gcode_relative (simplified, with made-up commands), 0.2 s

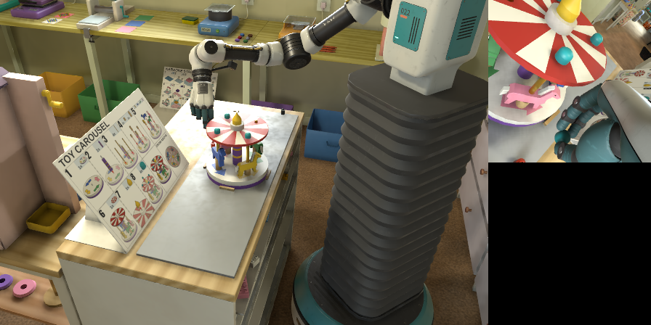R 470 -399 924, 2 3 -100, 44 90 4, 11, tips 15 32 125, 24 58 125, 6 58 125, -10 41 58, -22 41 52. Base. Camera 986 742 1652, -41 -71 -58, -87 50 0

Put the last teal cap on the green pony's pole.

G91 G1 X-5.5 Y7.5 Z44.3 A0.1 B0.1 C0.7 S0.0
